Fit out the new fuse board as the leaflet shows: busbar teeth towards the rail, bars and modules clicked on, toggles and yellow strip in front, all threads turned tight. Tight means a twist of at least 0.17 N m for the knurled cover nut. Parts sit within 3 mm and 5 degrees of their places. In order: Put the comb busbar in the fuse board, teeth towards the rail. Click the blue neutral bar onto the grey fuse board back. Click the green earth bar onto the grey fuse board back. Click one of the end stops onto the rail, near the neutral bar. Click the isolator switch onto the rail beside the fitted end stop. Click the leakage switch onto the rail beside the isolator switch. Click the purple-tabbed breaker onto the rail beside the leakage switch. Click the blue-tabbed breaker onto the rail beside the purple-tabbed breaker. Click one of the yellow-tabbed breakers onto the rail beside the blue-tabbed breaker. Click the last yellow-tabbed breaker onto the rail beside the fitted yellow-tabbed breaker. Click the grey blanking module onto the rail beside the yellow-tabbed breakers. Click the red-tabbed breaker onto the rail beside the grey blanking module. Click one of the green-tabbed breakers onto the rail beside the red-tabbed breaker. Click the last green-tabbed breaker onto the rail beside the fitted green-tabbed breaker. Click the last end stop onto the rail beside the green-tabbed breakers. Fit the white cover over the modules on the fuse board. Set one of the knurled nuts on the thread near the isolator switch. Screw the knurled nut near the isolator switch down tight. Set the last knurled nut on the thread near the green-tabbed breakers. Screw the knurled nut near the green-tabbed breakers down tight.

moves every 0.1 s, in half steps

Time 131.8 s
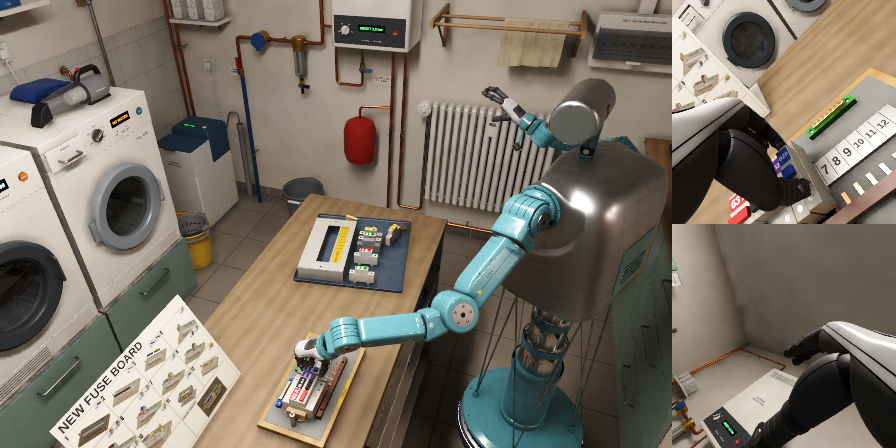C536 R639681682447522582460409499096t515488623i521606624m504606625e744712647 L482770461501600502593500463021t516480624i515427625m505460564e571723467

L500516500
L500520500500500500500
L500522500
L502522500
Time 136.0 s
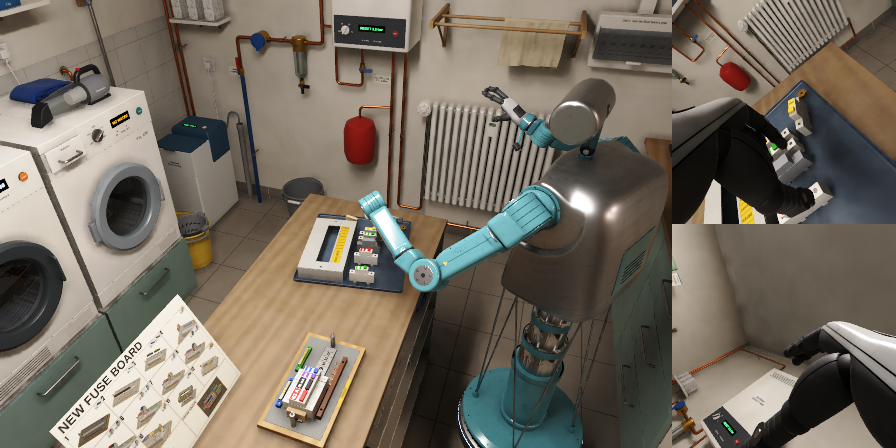C536 R638681682447522582460409499096t515488623i521606624m504606625e744712648 L536758594501600499477499403036t515488624i515418625m506457574e563733515

L550506618502536502500
L544506609502532502500
L540506599502528500500
L532506580502524500500
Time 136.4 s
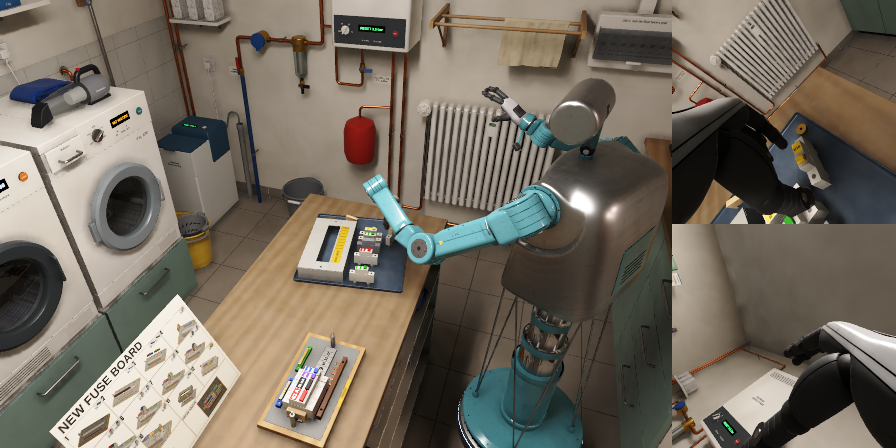C536 R639681682447522582460409499096t515488623i521606624m504606625e744712648 L546760618500600500454500411036t515488624i515418625m506457574e565727538

L524504559502518500500
L513502532502510500500
hold
hold
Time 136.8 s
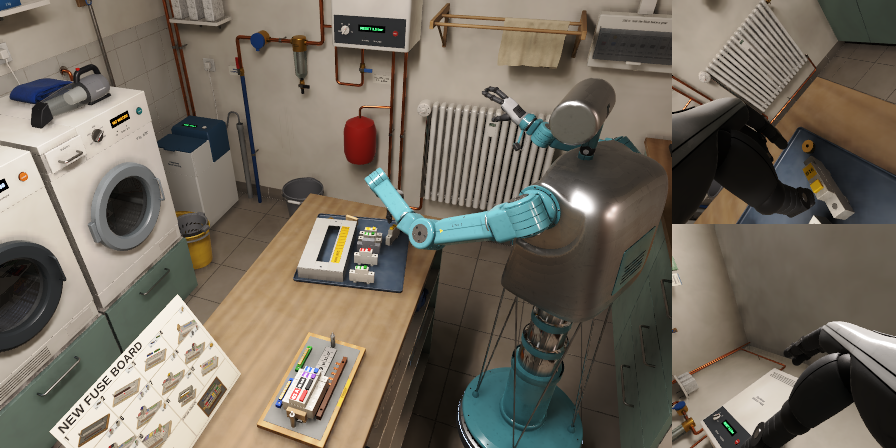C536 R639681682447522582460409499096t515488623i521606624m504606625e744712648 L550760626500600500446500416036t515488624i515418625m506457574e567723546

hold
hold
hold
L498520500498498500500t500501500i500499500
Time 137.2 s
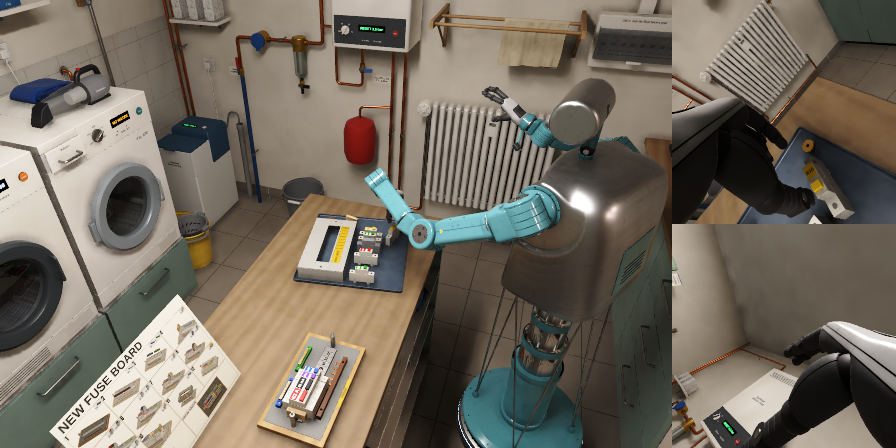C536 R639681682447522582460409499096t515488623i521606624m504606625e744712648 L549761626500600501447501415036t515488624i515418625m506457574e567724546

L496542500
L498556500500498500500
L498560502
L500550500
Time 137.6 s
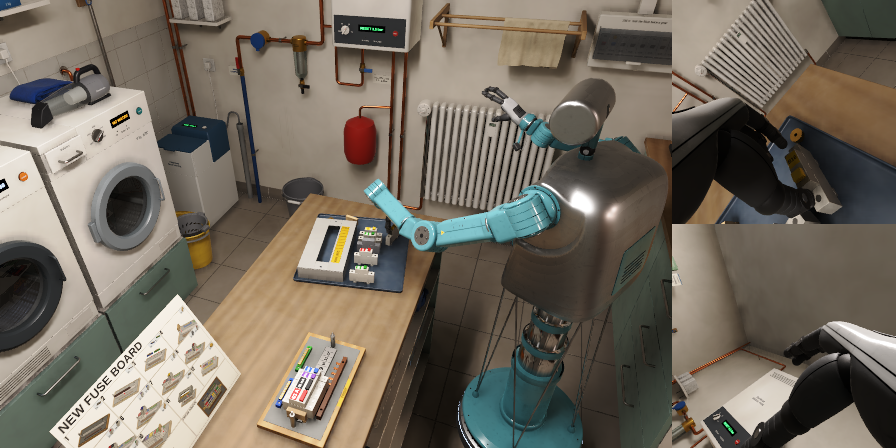C536 R639681682447522582460409499096t515488623i521606624m504606625e744712648 L549773626501600500448500415037t515489624i515417625m506457574e569725546

L500532500500500502500
L500516500
hold
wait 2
Lt500495500i500505500
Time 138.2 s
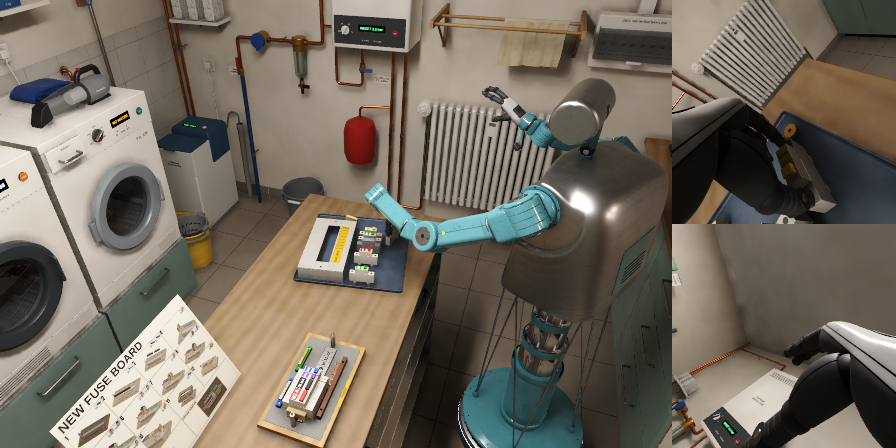C536 R639681682447522582460409499096t515488623i521606624m504606625e744712648 L549776626500600500448500415037t515489624i515417625m506457574e570726547

L500498500500500498500
Li500505500
Lt500496500i500505500
Lt500496500i500505500
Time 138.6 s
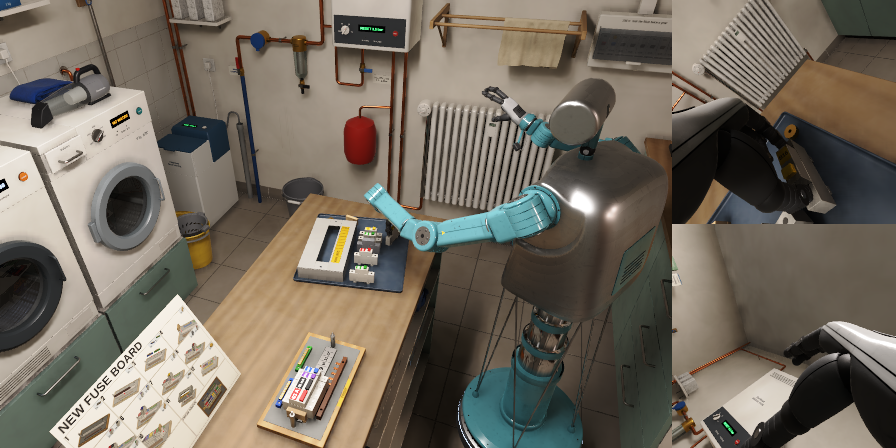C536 R639681682447522582460409499096t515488623i521606624m504606625e744712648 L549775626501600500448500415029t515484624i515423625m506457574e570726547

Li500505500
Lt500501500i500499500
Lt501484497i502516497m500500499
Lt503467491i504532490m500500497
Lt504455483i506543481
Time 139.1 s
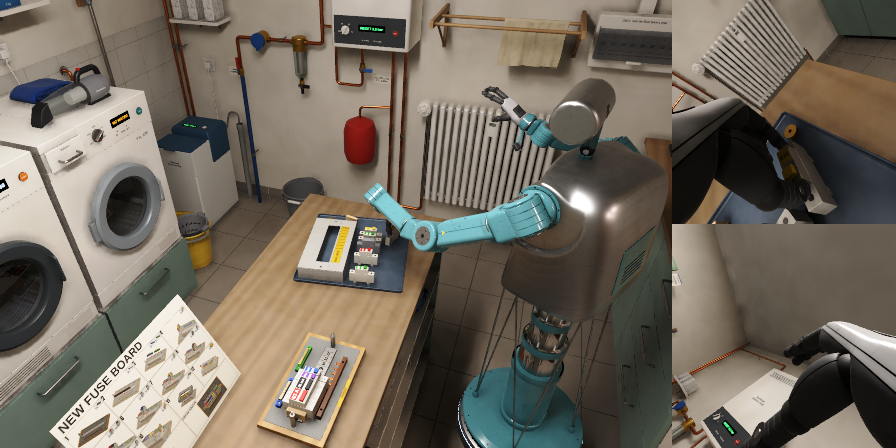C536 R638681682447522582460409499096t515488623i521606624m504606625e744712648 L549775626500600500448500415024t516481624i516427625m506457572e570726547

Lm499504492
Lm499503492
hold
hold
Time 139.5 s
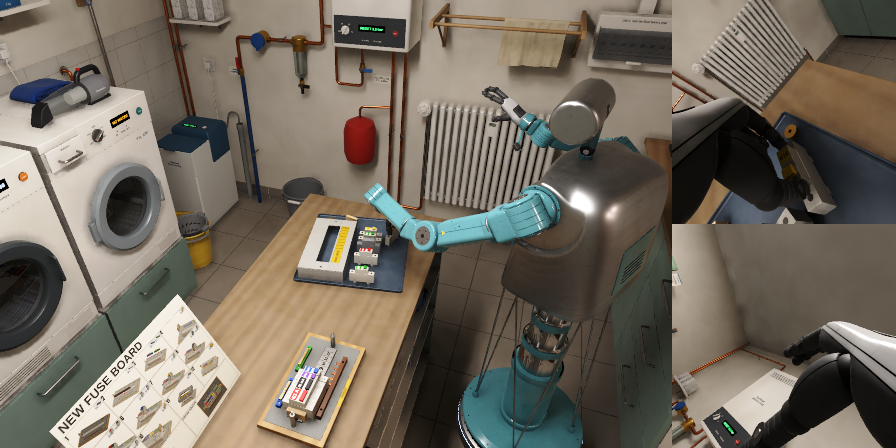C536 R639681682447522582460409499096t515488623i521606624m504606625e744712648 L549775626500600500448500415021t515480624i516427625m505460564e570726547

hold
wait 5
L500472500
L500440500
L500414500
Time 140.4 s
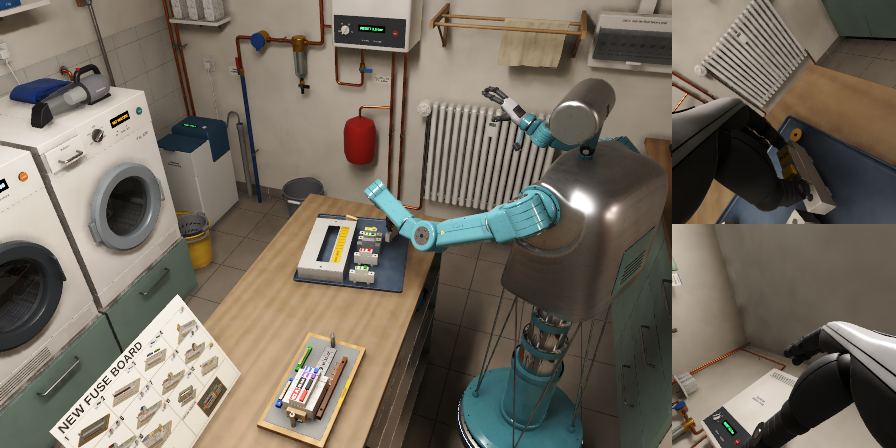C536 R638681682447522582460409499096t515488623i521606624m504606625e744712648 L549769626500600500448500415021t515480624i516427625m505460564e568725546

L500404496500498500500
L491414473500490500500
L478434445500480500500
L465460414498472498500
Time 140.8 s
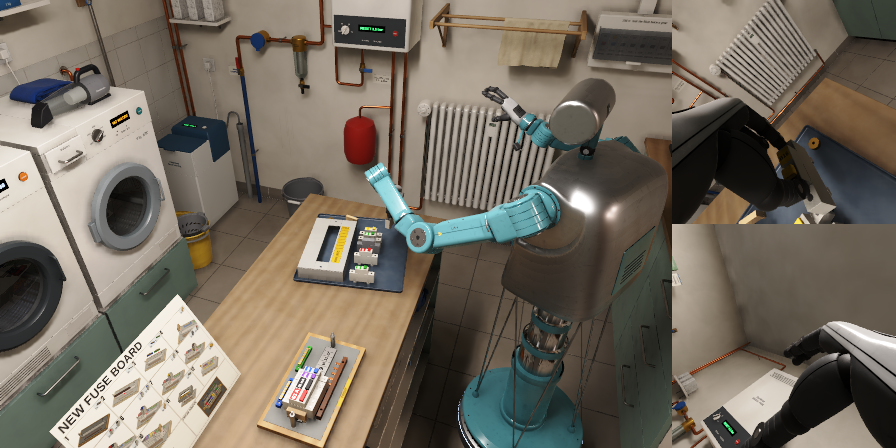C536 R639681682447522582460409499096t515488623i521606624m504606625e745712647 L547752620500600500454500411021t515480624i516427625m505460564e564724540

L455480393498470498500
L454492384500468498500
L454496384500466500500
L452496384498464500500e503520400
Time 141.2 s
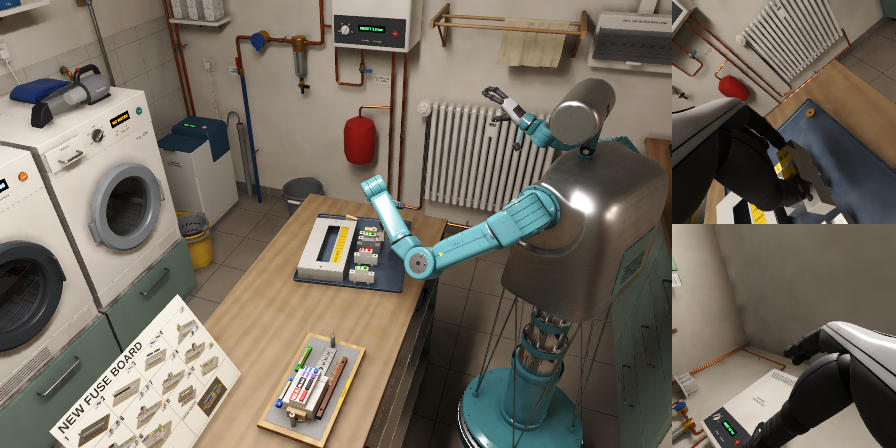C536 R638681682447522582460409499096t515488623i521606624m504606625e745712647 L537749596500600500477500403021t515480624i516427625m505460564e561730518

L452496384498464500500
L454498384500464500500
L454498384500464500500
L452496384498464498500
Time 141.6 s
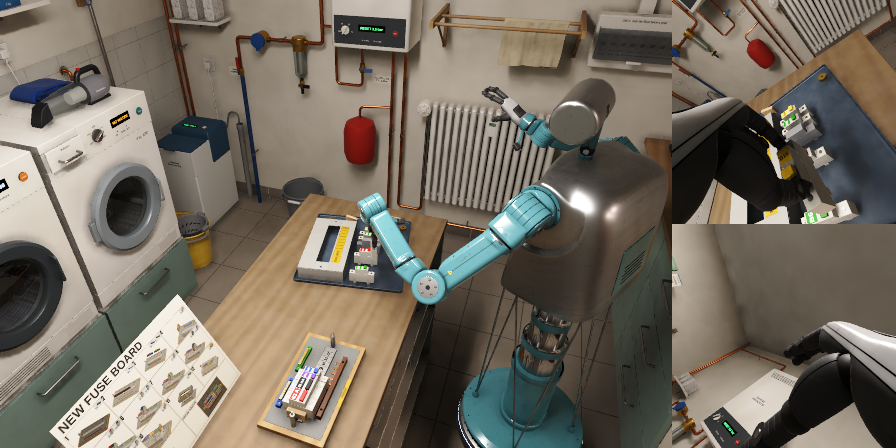C536 R638681682447522582460409499096t515488623i521606624m504606625e745712648 L527748571500600501505501400021t515480624i516427625m505460564e563732497

L452498384498464498500e524498426
L452500384498464500500e529502435
L454500384498464500500
L454500384498464500500
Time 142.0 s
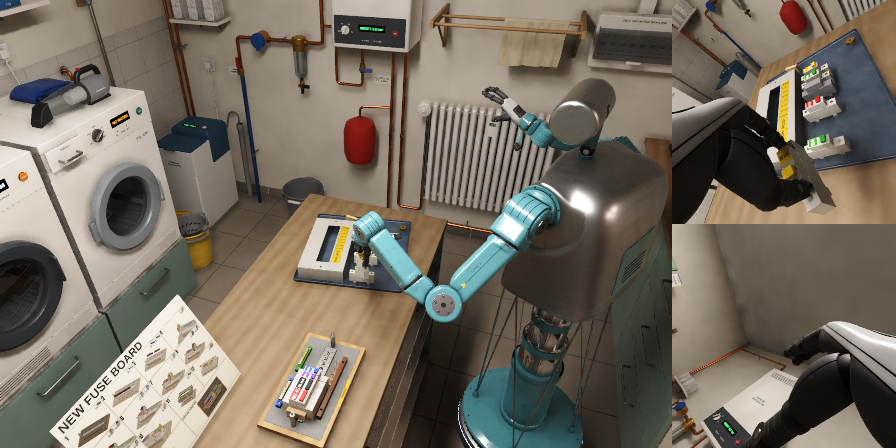C536 R639681682447522582460409499096t515488623i521606624m504606625e745712647 L517748546501600501531500405021t515480624i516427625m505460564e569732481

L452500384498464500500
L452502384498464500500
L452504384498464500500
L452504384498462500500
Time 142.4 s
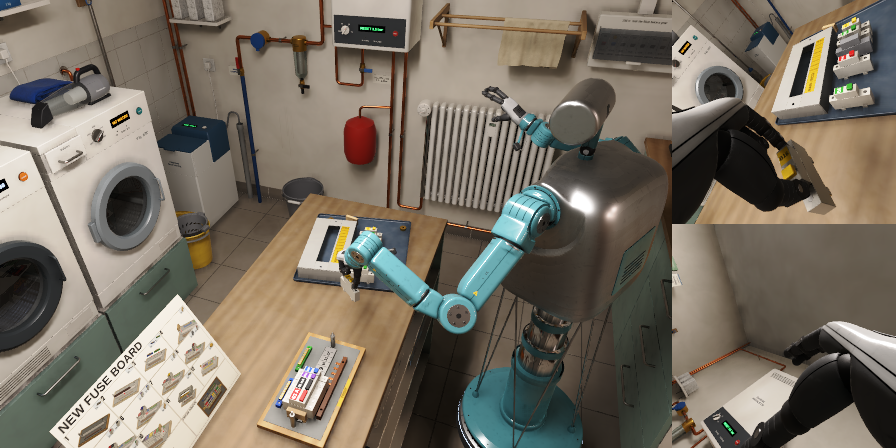C536 R639681682447522582460409499096t515488623i521606624m504606625e745712647 L506748521501600501555500417021t515480624i516427625m505460564e574731473

L452504382498462502500
L452506382498464502500
L452508382498464500500
L452506384500462500500
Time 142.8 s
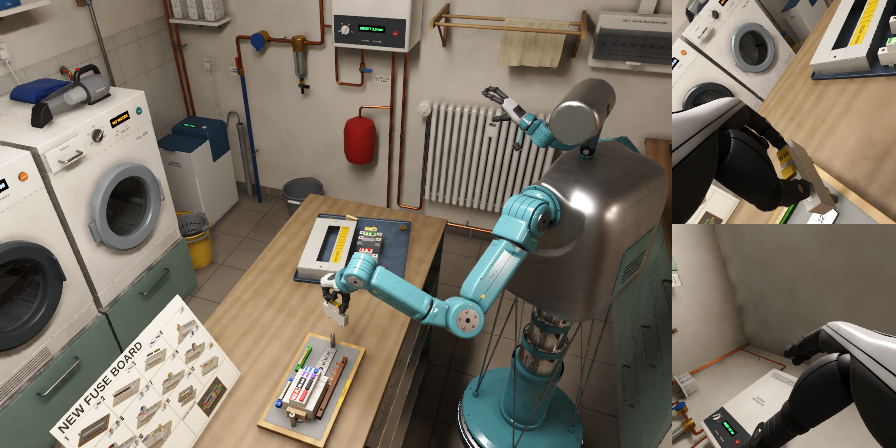C536 R639681682447522582460409499096t515488623i521606624m504606625e745712647 L496748496500600500576500435021t515480624i516427625m505460564e576729468

L454506386500462500500
L458508391498466500500
L460510401498470500500
L468508422498476500500
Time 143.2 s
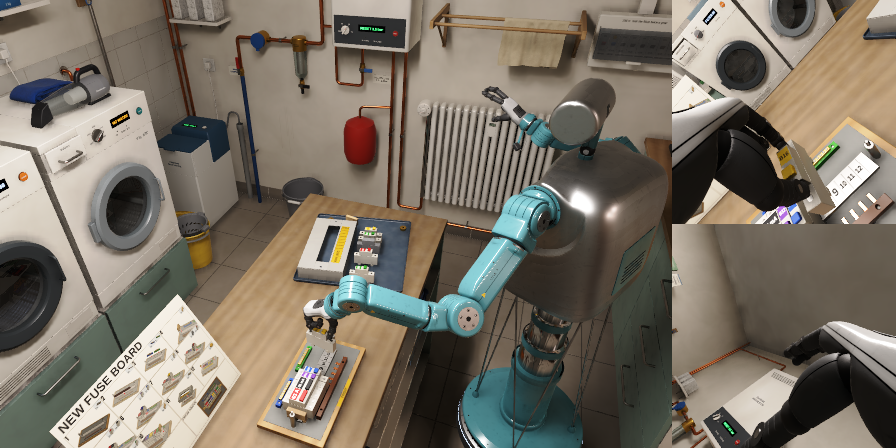C536 R639681682447522582460409499096t515488623i521606624m504606625e745712647 L487749473500600501590500456021t515480624i516427625m505460564e574724465

L476506443498482500500
L487504468498490500500
hold
hold
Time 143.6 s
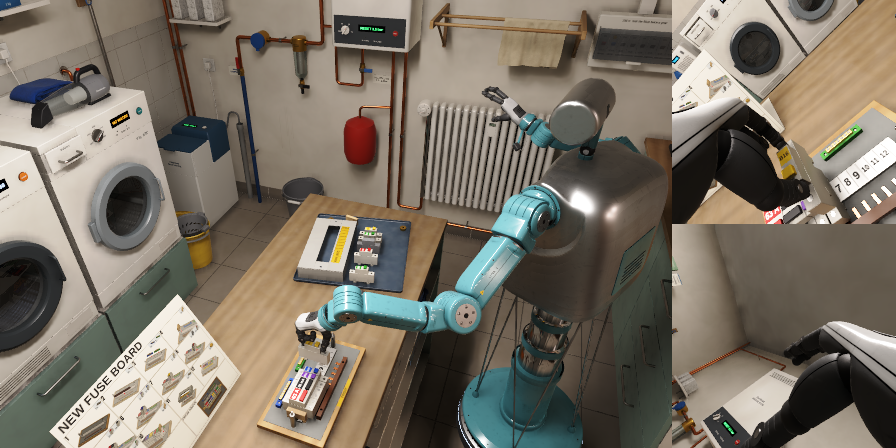C536 R638681682447522582460409499096t515488623i521606624m504606625e745712647 L483750465500600500593500463021t515480624i516427625m505460564e572721465

hold
hold
hold
L500502500
hold
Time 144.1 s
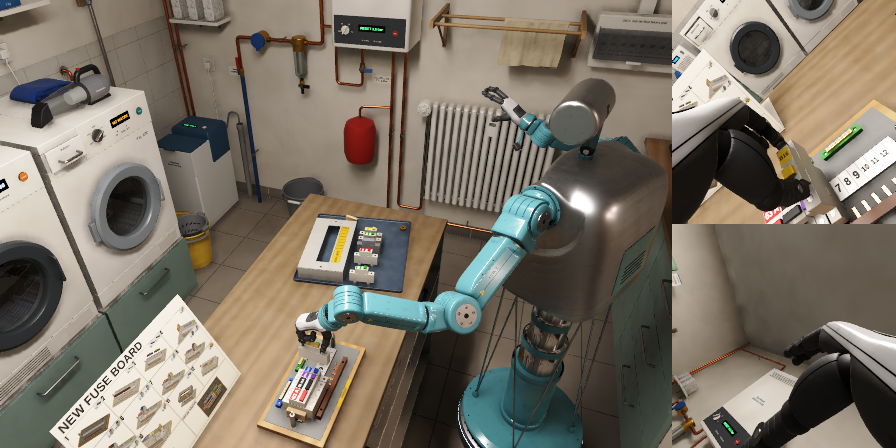C536 R638681682447522582460409499096t515488623i521606624m504606625e744712648 L483750465500600500593500463021t515480624i516427625m505460564e572722465

hold
hold
L502524504500494500500
L503548506502492500500
L502568504502494500500
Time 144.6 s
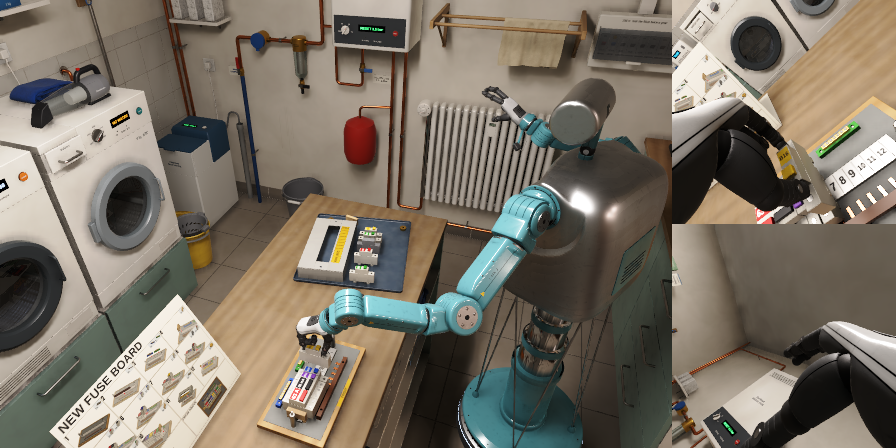C536 R639681682447522582460409499096t515488623i521606624m504606625e744712648 L484755466500600501594500466021t515480624i516427625m505460564e573724466

L500572502
L500560500
L500540500
L500520500
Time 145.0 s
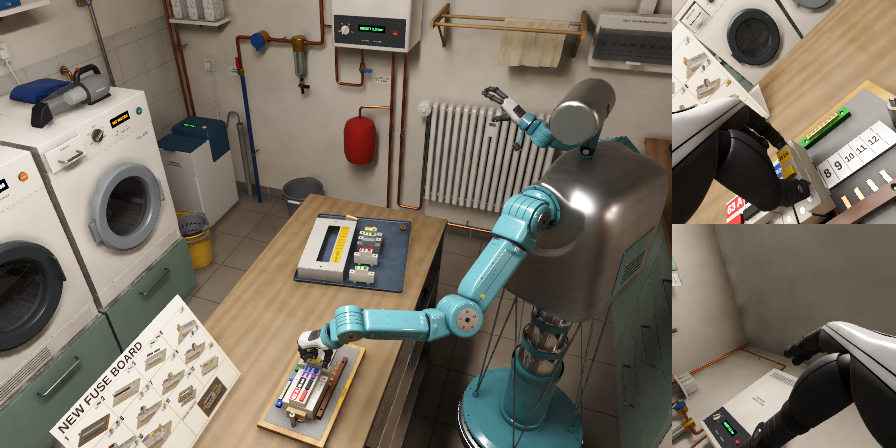C536 R638681682447522582460409499096t515488623i521606624m504606625e744712648 L484768466500600501595500468021t515480624i516427625m505460564e575728468

hold
hold
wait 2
L502498500
L502496500
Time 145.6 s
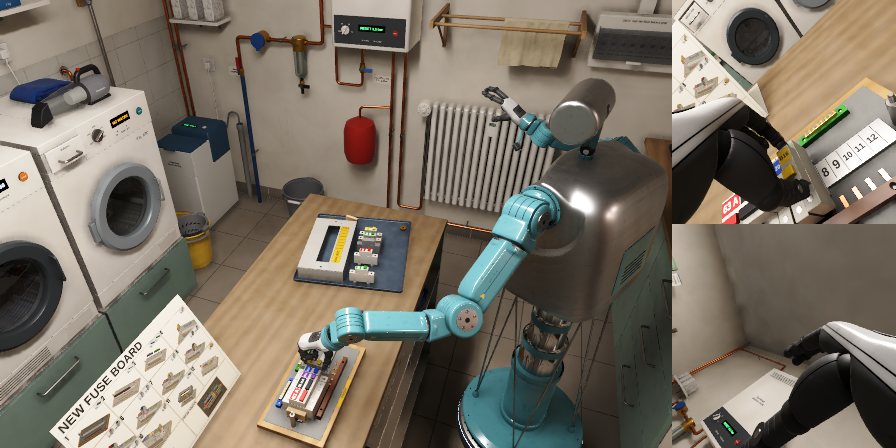C536 R638681682447522582460409499096t515488623i521606624m504606625e744712648 L484769466500600501595500468021t515480624i516427625m505460564e575728468

hold
hold
hold
L496502496
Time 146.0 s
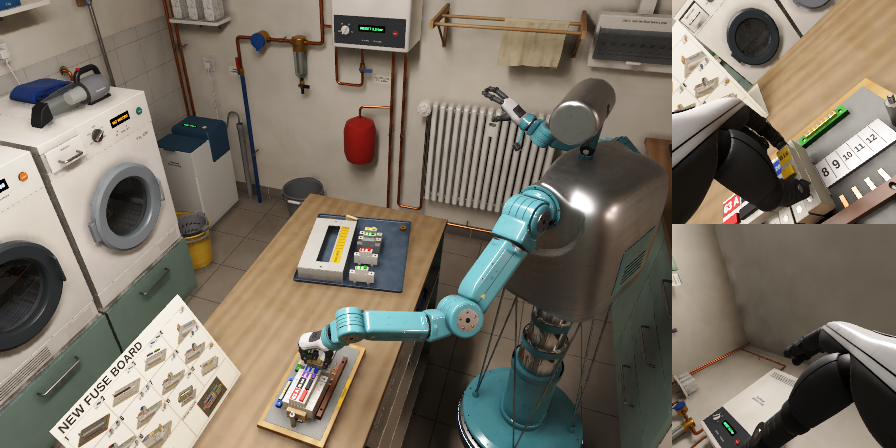C536 R638681682447522582460409499096t515488623i521606624m504606625e744712648 L484768466500600501595500468021t515480624i516427625m505460564e575728468

L495506493500502498500
L496510496
L500512498
L500514500
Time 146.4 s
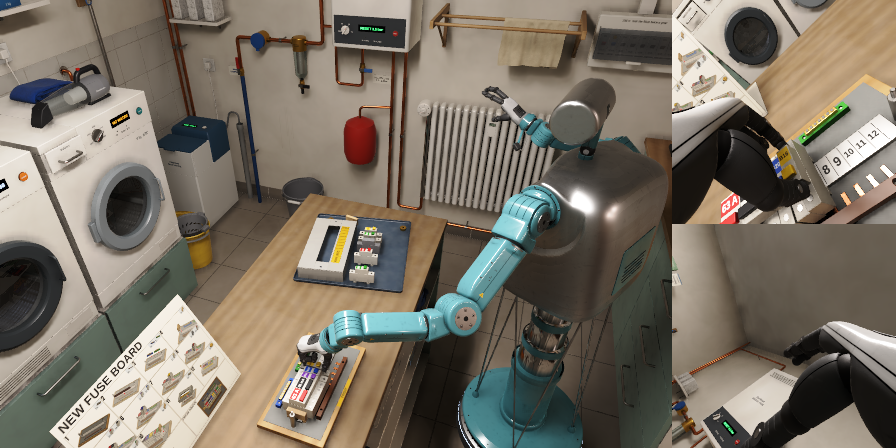C536 R639681682447522582460409499096t515488623i521606624m504606625e744712647 L483770465501600501594500467021t515480624i516427625m505460564e574727469

L500518500
L500520500500500500500
L500522500
L500522500
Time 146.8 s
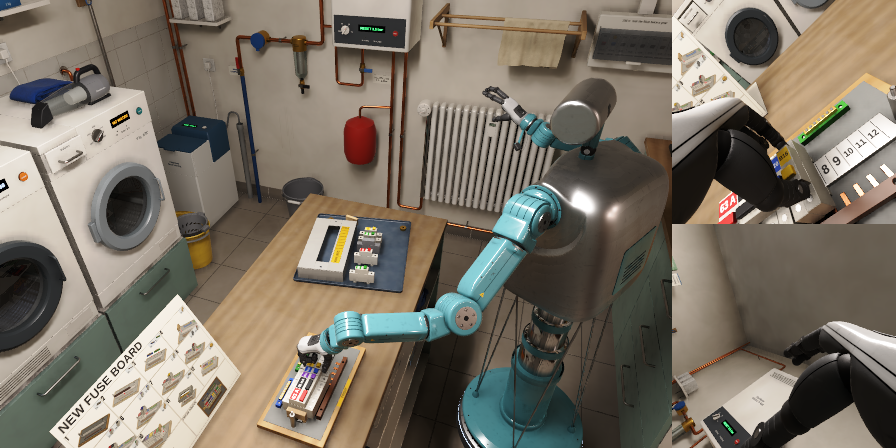C536 R639681682447522582460408499096t515488623i521606624m504606625e744712647 L483771465500600501594500467022t515480624i516428625m505460564e574728469

L502524500
hold
L500516498
L500508498
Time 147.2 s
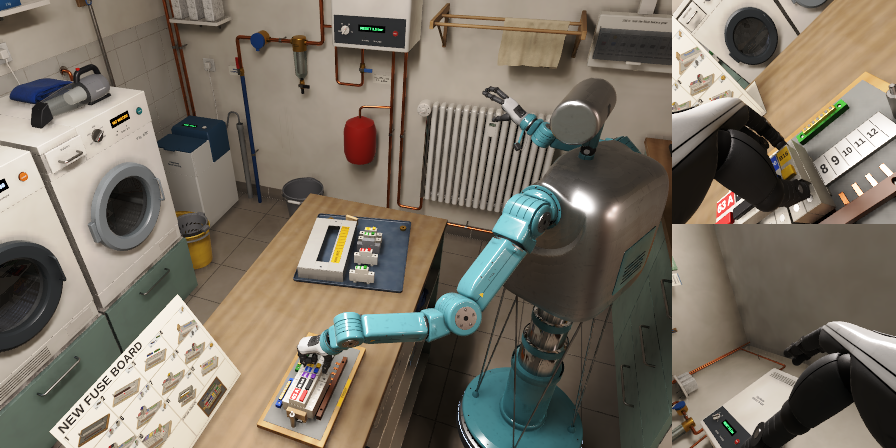C536 R639681682447522582460408499096t515488623i521606624m504606625e744712647 L483771465500600501594500467022t515480624i516428625m505460564e574728469

L500502500
L500500500
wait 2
Lt502477495i502522494
L500498500t500501500i500501500
Li500499500
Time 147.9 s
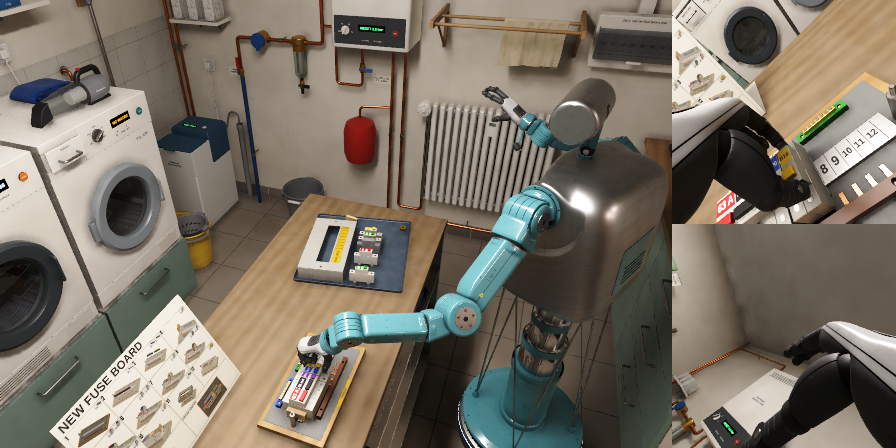C536 R639681682447522582460409499096t515488623i521606624m504606625e744712648 L483771466501600501594499467023t514481625i516427625m505460564e574728469

L500492498t500501500i500499500
L500466498t500501500i500499500
L500440504t500502500i500498500
L501434530t500509499i500492500m500499504
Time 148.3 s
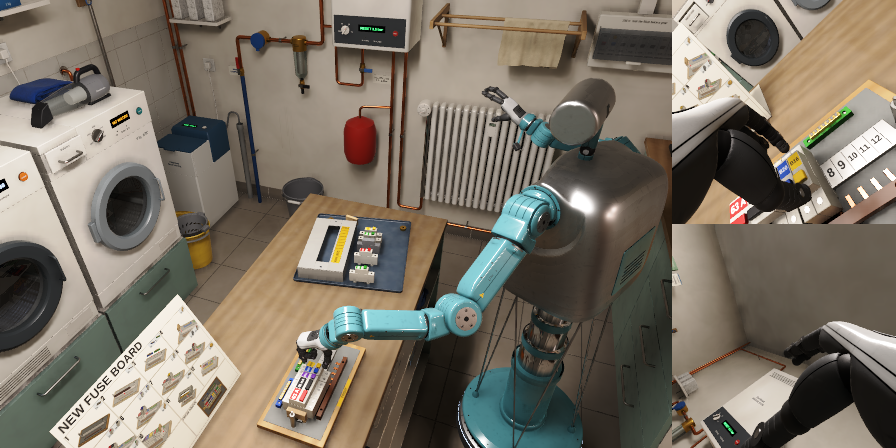C536 R638681682447522582460409499096t515488623i521606624m504606625e744712648 L483765466501600501594500467026t514483625i516425625m505460564e574726468

L500444558500498500500t501507500i500493500m501498507
L498466588t501504500i500496500m501498507
L500484611500498500500m500498506
L501494621500498500500t500499500m500498504
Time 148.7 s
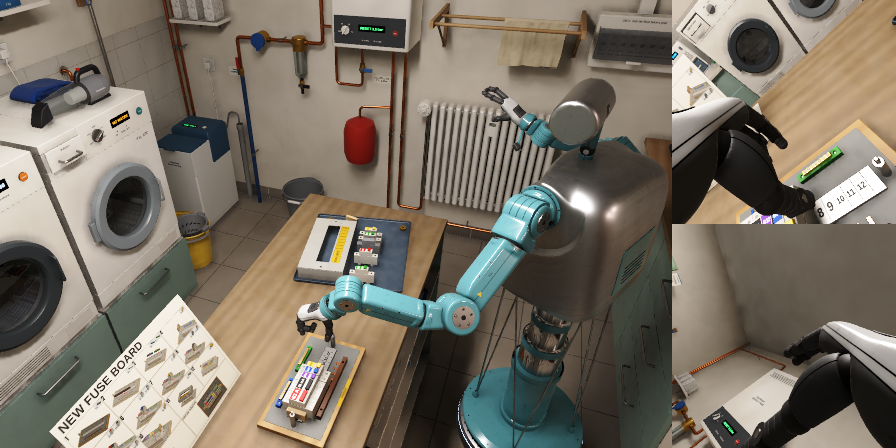C536 R639681682447522582460409499096t515488623i521606624m504606625e744712648 L483756483500600500595500468037t515490624i516418625m506458571e573728470

L505498623t500499500m500499503
L509498622502498500500
L511498620502496500500
L515500620
